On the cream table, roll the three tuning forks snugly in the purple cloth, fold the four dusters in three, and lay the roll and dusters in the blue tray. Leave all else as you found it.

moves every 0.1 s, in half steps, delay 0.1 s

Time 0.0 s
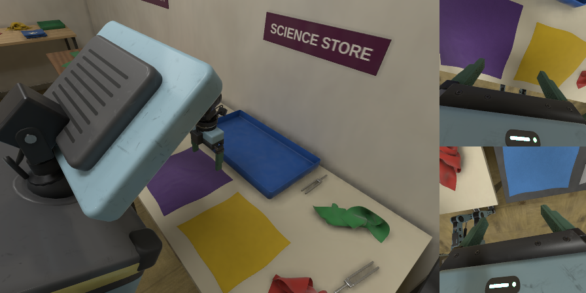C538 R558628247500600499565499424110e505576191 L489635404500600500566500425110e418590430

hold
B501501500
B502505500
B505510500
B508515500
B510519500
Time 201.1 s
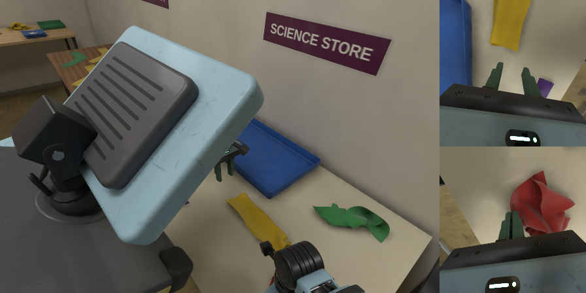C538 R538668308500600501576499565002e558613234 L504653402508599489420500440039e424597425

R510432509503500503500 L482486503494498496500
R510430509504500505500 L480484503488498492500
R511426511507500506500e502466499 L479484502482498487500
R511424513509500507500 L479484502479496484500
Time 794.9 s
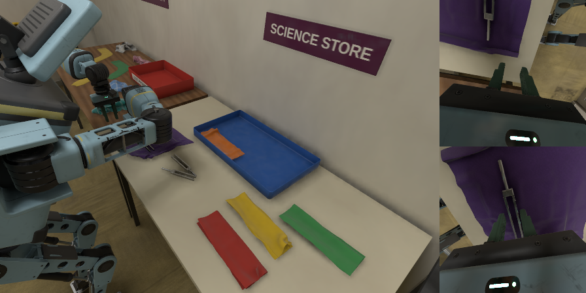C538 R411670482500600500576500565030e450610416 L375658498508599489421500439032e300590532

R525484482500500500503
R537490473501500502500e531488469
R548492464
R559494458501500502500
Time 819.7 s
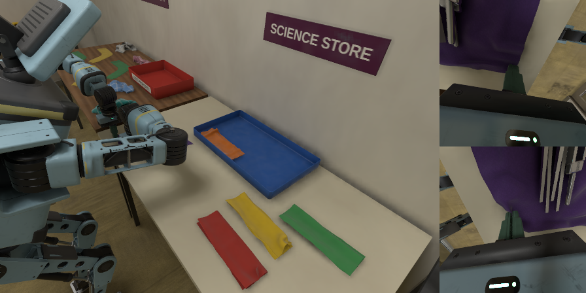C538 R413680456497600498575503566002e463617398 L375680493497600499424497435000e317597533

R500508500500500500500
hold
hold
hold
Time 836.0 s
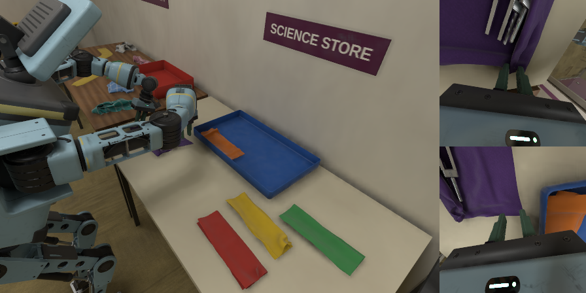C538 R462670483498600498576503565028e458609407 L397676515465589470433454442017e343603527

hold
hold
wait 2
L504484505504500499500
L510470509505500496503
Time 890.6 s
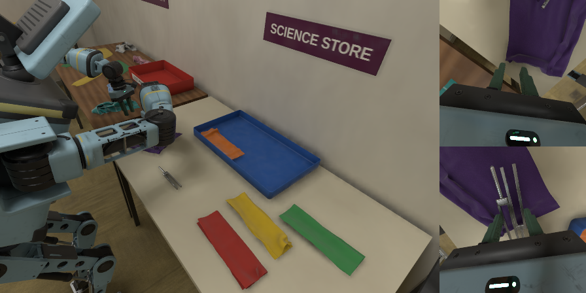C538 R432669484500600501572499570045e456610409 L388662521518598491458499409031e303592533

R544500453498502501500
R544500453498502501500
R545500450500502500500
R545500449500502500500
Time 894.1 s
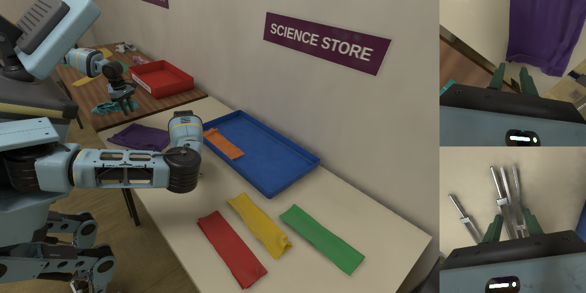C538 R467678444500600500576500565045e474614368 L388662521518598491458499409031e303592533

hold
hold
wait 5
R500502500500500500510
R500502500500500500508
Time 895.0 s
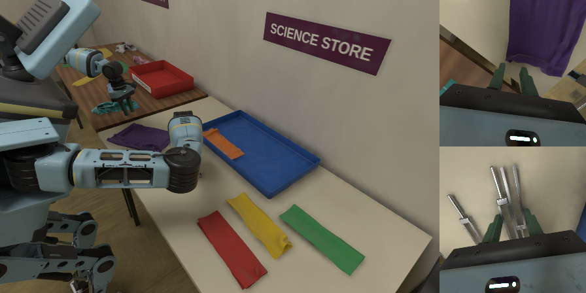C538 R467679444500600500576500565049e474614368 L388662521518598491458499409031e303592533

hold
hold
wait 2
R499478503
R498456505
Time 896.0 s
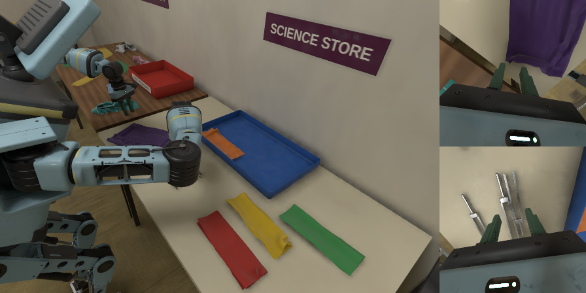C538 R466667447500600501575499566049e475608371 L388662520518598491458499409031e303592533

R483484550501488502500 L504504499501498504500
R479484564501484502496 L504506499501496504500
R476486576501480502500 L504506499504496505500
R474490583501478502496 L504506499505496507500
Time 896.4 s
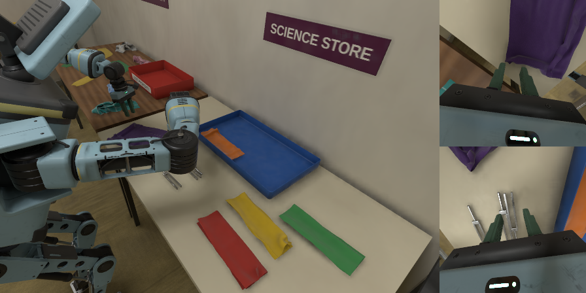C538 R462664460498600501567501574042e471607384 L388664520515599493460499408031e306591533

R475492585503478501500 L506504498505496507500
R476494582503478501500 L506506498503496507500
R479496574502478499500e460490573 L504506499503496507500
R481500567502480499496 L503508497503496507500
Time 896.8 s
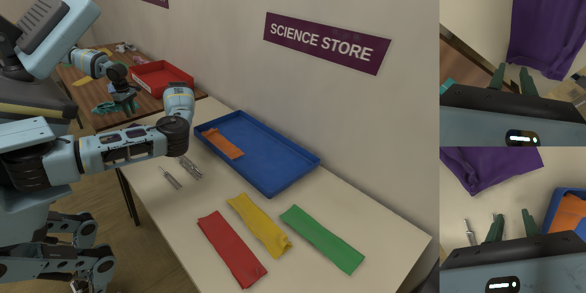C538 R456663477497600501554501584038e463607400 L390665520510599496463500407031e310591533

R483508562501482497500 L503510497503498507500
R485516561500482496500 L505512496503498507500
R488524558499482496500 L504514499504498509500
R488526554499484496496 L504514499504498509500
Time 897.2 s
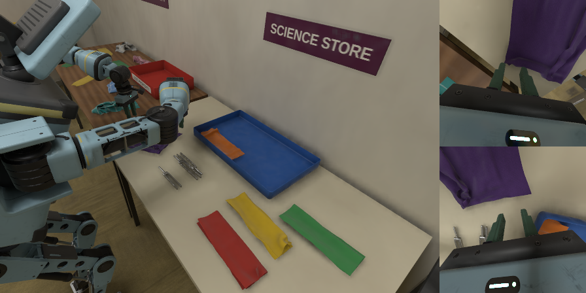C538 R453666491498600500542501591034e452607414 L390667519504600498465500406031e315591533

R490526542500486496500 L504512499503500507500
R494520530501490497500 L503508497504500505500
R498512516 L502504499
R500504506500498500500 L500502500
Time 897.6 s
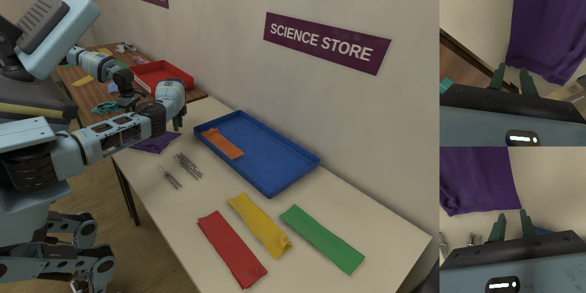C538 R451670498499600500535500594030e443609421 L391669519500600500465500406031e319591533

hold
hold
R500510504 L502510499498500501500
R501520508499500498500 L503522501
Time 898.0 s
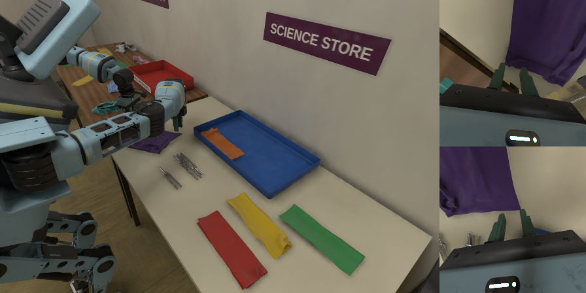C538 R452671498499600500535501594030e442609422 L391671519500600500465500406031e319592533

R500528511 L503532503498500501500
R502530512 L504534505498500501500
R502528510498500501500 L503530503e508506499
R501522508e454506526 L501522504498500501500
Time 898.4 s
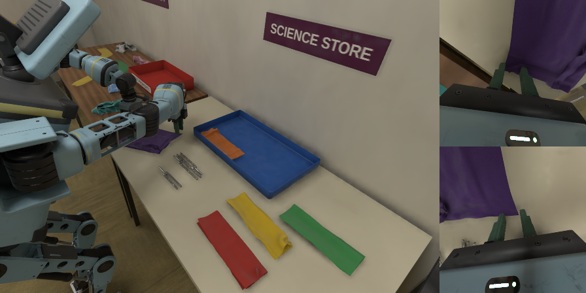C538 R452677500499600498535502594030e434612427 L392677519499600499465498406031e321595533

R500512504 L501512502
hold
L502498499
hold
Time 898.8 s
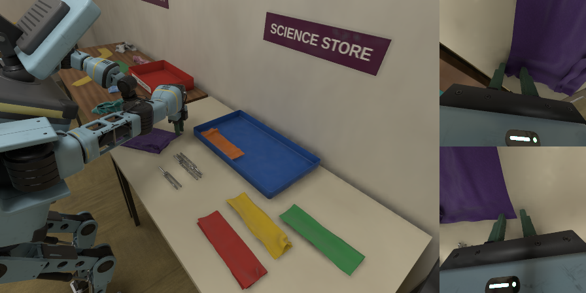C538 R452678501499600498535502594030e431612428 L392678520499600498465498406031e322595533

hold
hold
R500502500
R500506500 L500504500
R500508500 L500506500
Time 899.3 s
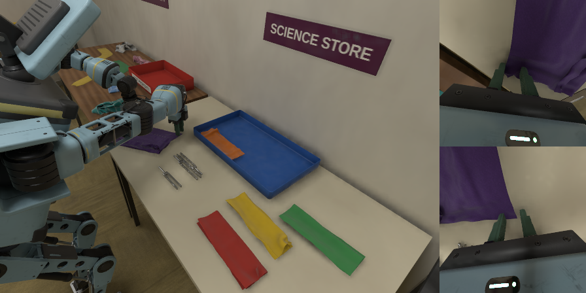C538 R452679501499600498535502594030e430613429 L392679520499600498465498406031e322596533

R500508500 L500508500
R500508500 L500506500
R500508500 L500508500
R500510500
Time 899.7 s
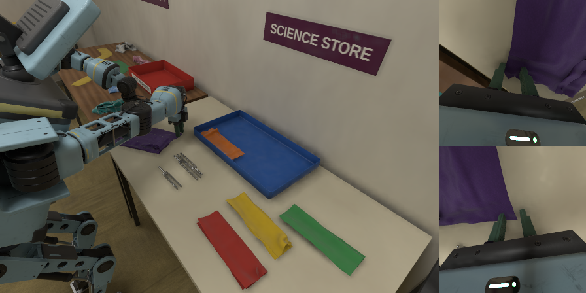C538 R452680501500600499535502594029e429613429 L392679520499600498465498406031e322596533

hold
R500510500500500500496 L500506500500500500496
R499510498 L499506498
R499508498500500500496 L499506496498500501495
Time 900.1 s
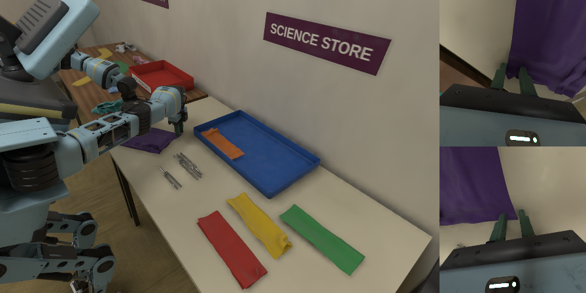C538 R452680500500600498535502594025e430613429 L392680519499600499465499406027e322596533

R499508498
R499508498500500500495 L499508498498500501495
R499508496 L499508496
R500508496500500500496 L497506497500500500496
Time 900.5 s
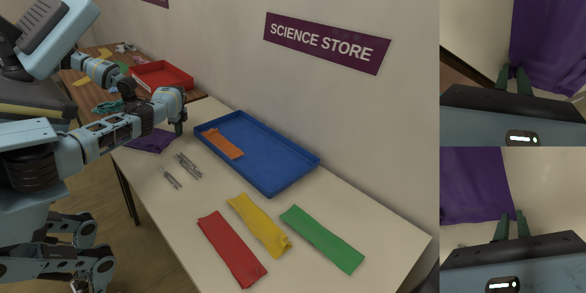C538 R452680500500600498534502594016e432613427 L392680519499600498465498406018e322596533

R500508496 L497506497
R500508496500500500497 L497506497498500501496
hold
R500508496500500500497 L499508498498500501497
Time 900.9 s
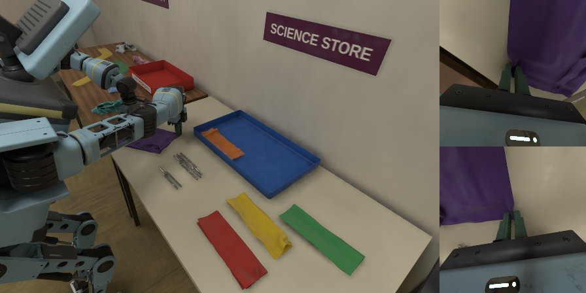C538 R451680499500600498534502594003e435614426 L392680518500600498465498406004e322596533

R499508496 L499508496
R499508496500502500497 L497506497500498500497
R499508496
R500508496
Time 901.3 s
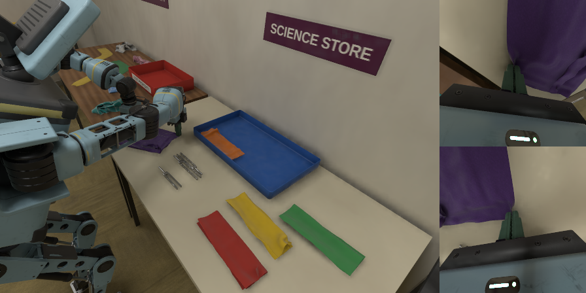C538 R451680499500600499535501594002e437614425 L391679518500600498466498406002e321596533

R499508496498500501504 L499508498
hold
L497506499499500503504
hold
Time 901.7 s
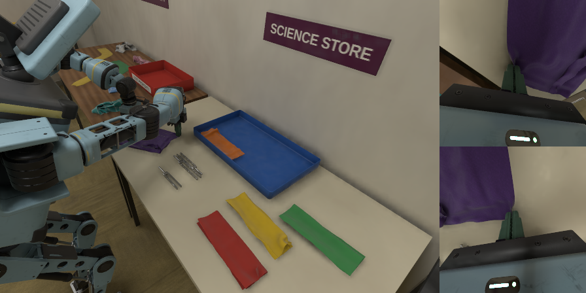C538 R451680498500600498535502594002e437614425 L391679518499600498466498406002e322596533

hold
L497506499500500500500
hold
hold
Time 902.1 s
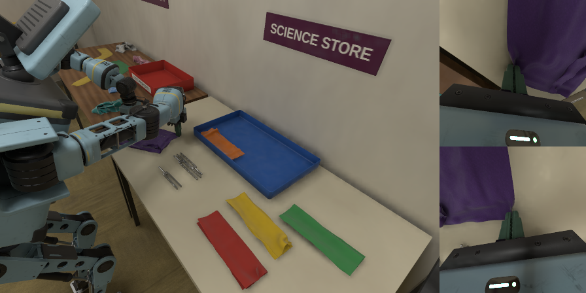C538 R451680498500600498535502594002e437614425 L391679518499600498466498406002e322596533

hold
R498494494500500500500 L500494500
R496478491502500499500 L499478498500502500500
R497462486504500500500 L499464498502502499500
R493454481 L497456497502502499500
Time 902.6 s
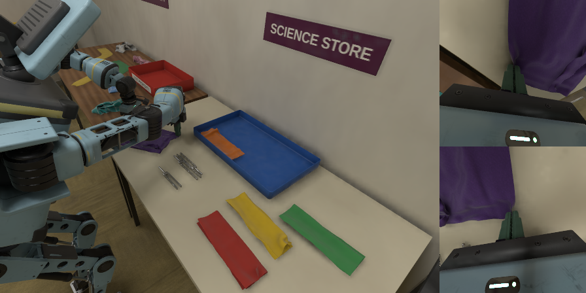C538 R451677497501600499535500594002e443612421 L391676518500600499465498406002e320594533

R489450476501504504500 L496452495501504497500
R485448472501508504500 L496450495501508497500
R483448466501510504500 L493448492499512498500e483474500
R479446463501512504500 L491446488497514497500
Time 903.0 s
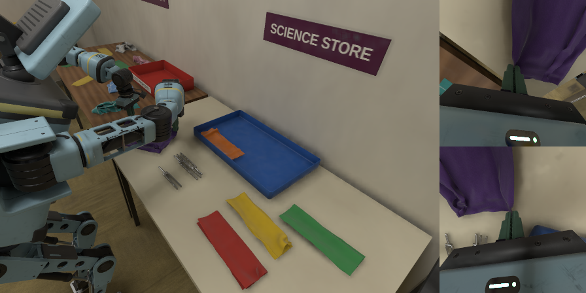C538 R448665491499600502539499592002e452608413 L390665516501600499460500408002e317590533

R479446461500514506500e535476463 L491444486497514497500
R476448460500514506500e532474466 L489446487499514496500
R477446462500514506500 L489448487499514496500
R475448463502514506500 L490448485496512495500
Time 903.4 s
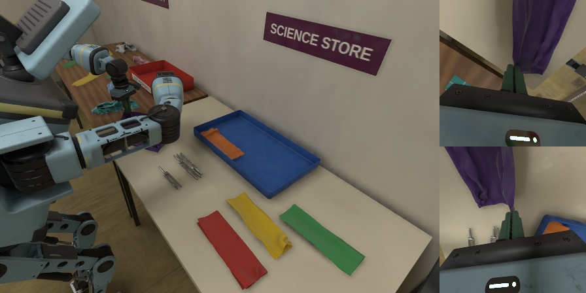C538 R443654483496600503547499588002e460603406 L388654514504600498452500412002e311586532

R475450463502512506500 L490450485497512497500
R475452463502512506500 L490450485497512497500e481480496
R477452462501512504500 L490452485497512497500e481480496
R474450461502512506500 L489452483496512495500e481480495
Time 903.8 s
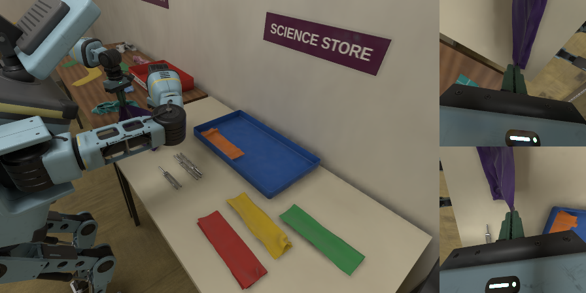C538 R438643475493600506556499583002e464599399 L386643510507600495444500417002e307582532

R472452461502512506500 L489454483496512495500e483488496
R472454461502512506500 L487452483497512497500e483488496
R473452463501512504500 L487452483497512497500
R474456465501510504500 L488454481497510497500
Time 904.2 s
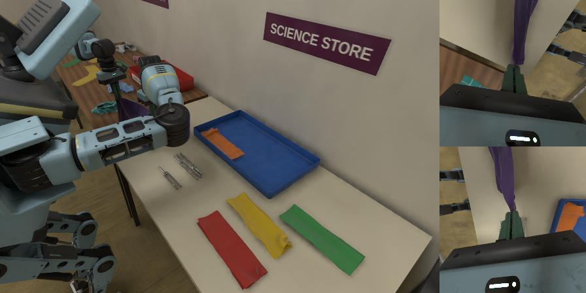C538 R432633467491599509563499578002e467595393 L383632507509599492437500423002e303579531

R474454467501510504500 L488454481497510497500
R474452467501510504500 L489452483497510497500
R472450466502508506500e505470481 L487452482497510497500
R471450464504508505500 L486450480497510497500
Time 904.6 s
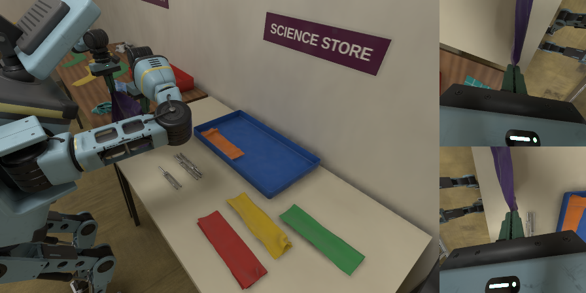C538 R427623460489599511569500573002e469590389 L381622503511599489431500428002e301576530

R471450464503508503500 L488450479497510497500
R474452467501510504500 L488454479497508499500
R476456471501508504500 L489456483497506499500
R479462474501506504500 L490460485497506497500
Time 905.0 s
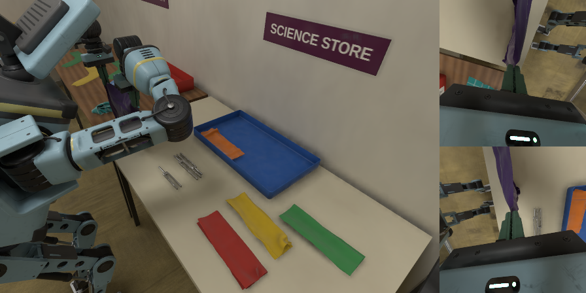C538 R420611452487598515574499568002e469585386 L378611498512598486426500433002e299573529

R483470479501504502500 L491468486497506497500
R488476485501504502500 L494478490e502500499
R493486492 L496488495500502500500e504502500
Le503504501
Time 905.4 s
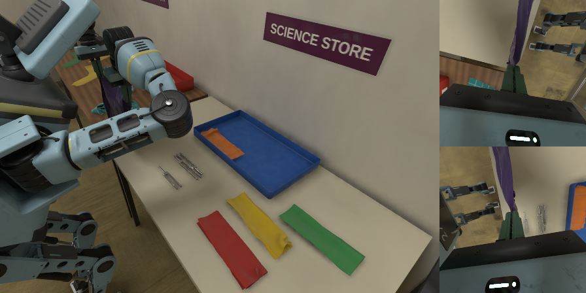C538 R417606448486598516575500566002e469582385 L376606496513598484424500435002e299573528

hold
hold
hold
hold
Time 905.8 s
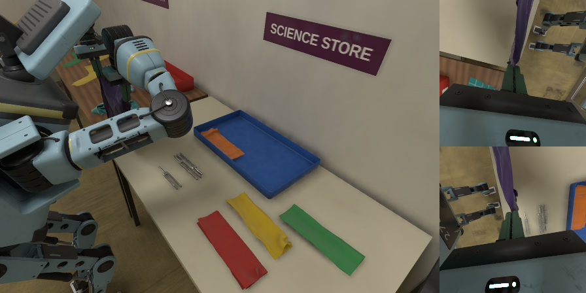C538 R417606448486598516575500566002e469582385 L376605496513598484424500435002e299573528

hold
hold
hold
hold
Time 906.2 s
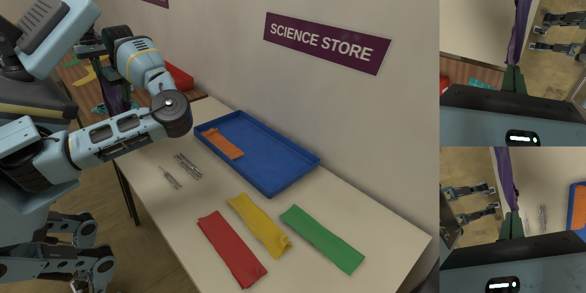C538 R417606448486598516575500566002e469582385 L376605496513598484424500435002e299573528

hold
hold
hold
hold
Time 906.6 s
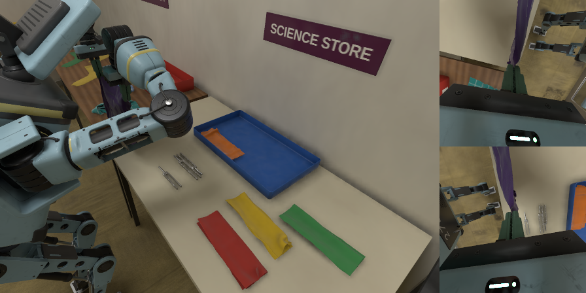C538 R417606448486598516575500566002e469582385 L376605496513598484424500435002e299573528

hold
hold
hold
hold
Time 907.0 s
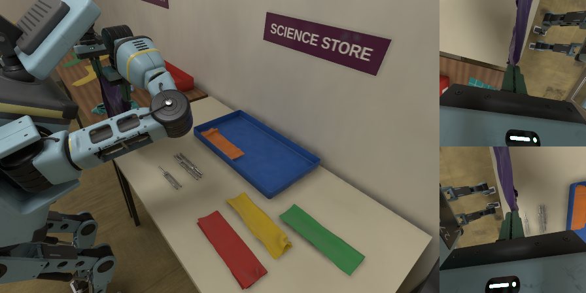C538 R417606448486598516575500566002e469582385 L376605496513598484424500435002e299573528

hold
hold
hold
hold
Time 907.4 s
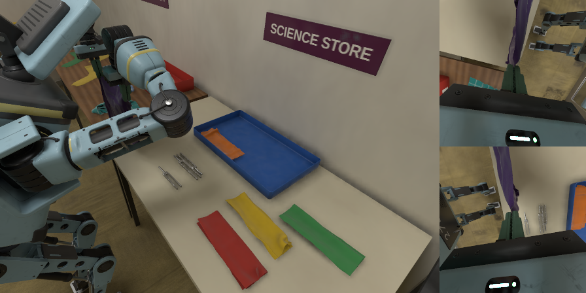C538 R417606448486598516575500566002e469582385 L376605496513598484424500435002e299573528

hold
hold
hold
hold
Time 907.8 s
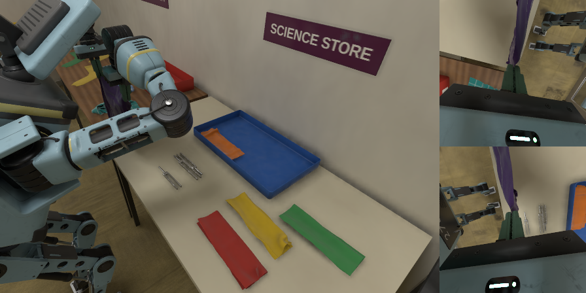C538 R417606448486598516575500566002e469582385 L376605496513598484424500435002e299573528

hold
hold
hold
R510500509503500497500 L510500509501500497500
R520498518504500494500 L520500518503500497500
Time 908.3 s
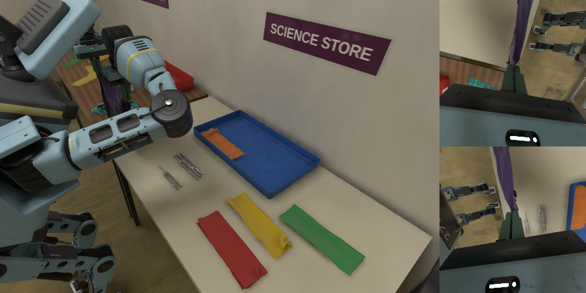C538 R417606448486598516575500566002e469582385 L376605496514598484424500435002e299573529

R527498526506502493500 L529500525506502493500
R530498529506502493500 L532500528507500491500
R534498532507500491500 L536498531507500491500
R535498536509500490500e496494506 L537498535507500491500
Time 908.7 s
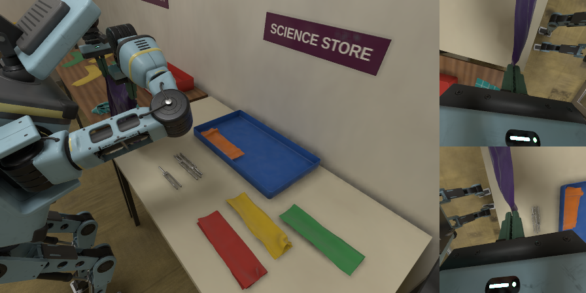C538 R423605454491598520576494565002e469582386 L382605501518598488424506435002e302574529

R538500539509500490500e499492498 L540500536509500490500
R540500538509500490500e497494503 L540500538509500490500
R540498538511500489500 L540500538509500490500e515494499
R540500538509500490500 L540500538509500490500
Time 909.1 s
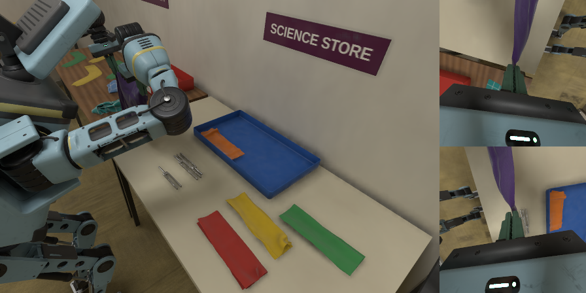C538 R432605462498597526575484565002e468581386 L391605509525597494425515436002e306574529

R540498538509500490500 L542496537510500488500
R538502539509500490500 L540502538508500488500
R541502540508500488500 L541502540509500490500
R544504541508502488500 L544506541509500490500
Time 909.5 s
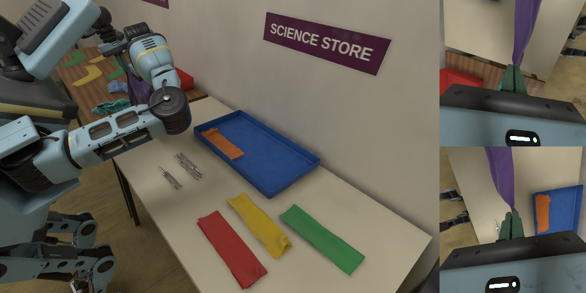C538 R442605471506594533573473563002e468581388 L401605519533594501427526437002e309574530

R544508543511502489500 L546508542508500488500
R545512545511500489500 L547512544508500488500e520504501
R544514543509500490500 L544514543509500490500
R544516541509500490500 L541516540509498490500
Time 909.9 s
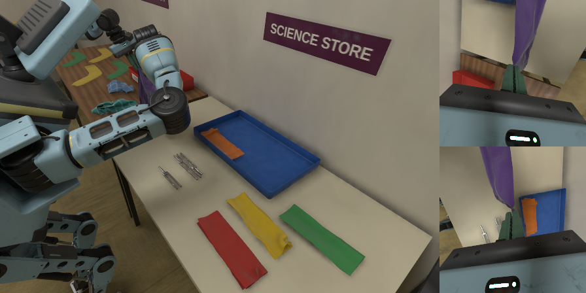C538 R450607479513592538571465561002e467583391 L409607527539592506428534439002e314575530

R537520535509500490500 L536520533509498490500
R530522527507500491500 L530522527509500490500
R520528518506500493500 L521528520507500491500
R511534513506500493500 L512536510504500494500
